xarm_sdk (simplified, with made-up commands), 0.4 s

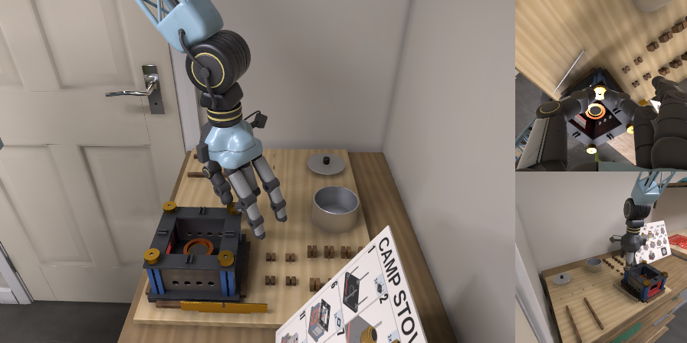R 634 112 143, 3 -3 -100, 67 -74 4, 13, tips 0 -22 175, 30 95 176, 0 15 176, -30 95 176. Base. Camera 646 -483 634, 5 81 -58, 100 -7 -2
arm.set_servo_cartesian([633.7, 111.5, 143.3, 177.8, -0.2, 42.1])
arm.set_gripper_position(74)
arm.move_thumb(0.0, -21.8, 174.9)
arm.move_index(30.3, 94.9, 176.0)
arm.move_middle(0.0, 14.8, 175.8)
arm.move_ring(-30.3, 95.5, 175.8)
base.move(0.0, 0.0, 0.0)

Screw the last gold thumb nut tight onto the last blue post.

arm.set_servo_cartesian([633.5, 111.4, 140.0, 177.9, -0.4, -3.4])
arm.set_gripper_position(0)
arm.move_thumb(0.0, -19.7, 173.9)
arm.move_index(30.3, 109.4, 168.9)
arm.move_middle(0.0, 12.4, 176.1)
arm.move_ring(-30.3, 109.1, 168.8)
base.move(-0.1, 0.0, 0.0)
